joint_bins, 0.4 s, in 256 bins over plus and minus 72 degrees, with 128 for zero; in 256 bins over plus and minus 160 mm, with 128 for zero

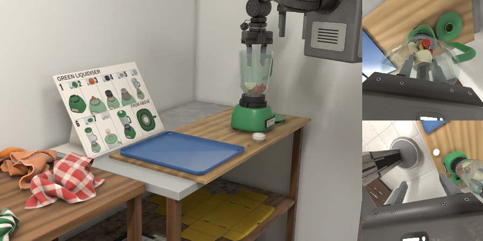R joints 128 -7 -97 120 -60 27 121, 321 40 405, 0 0 -100, 98 17 0, 82. L joints 103 -8 -115 68 -70 22 153, 570 -12 275, 0 0 -100, -25 -97 0, 43. Torso joints 922. Camera -840 1143 534, 83 -49 -26, -50 -86 1

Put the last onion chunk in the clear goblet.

128 128 128 127 128 128 127 191 126 128 127 127 129 128 127 137 128
